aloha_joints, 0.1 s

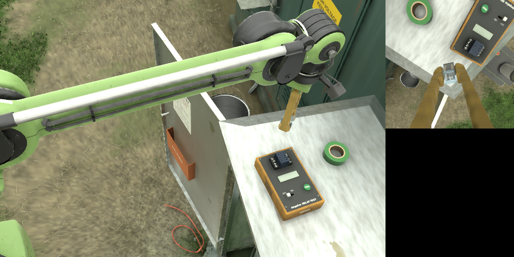R joints -10 32 92 0 89 52, 867 152 120, -1 1 -100, -66 -75 0, 19. Torso joints 313. Camera 536 -340 847, 12 57 -81, 98 -20 0
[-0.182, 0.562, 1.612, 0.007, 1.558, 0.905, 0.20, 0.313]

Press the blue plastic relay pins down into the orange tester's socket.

[-0.170, 0.543, 1.611, 0.004, 1.560, 1.058, 0.00, 0.313]
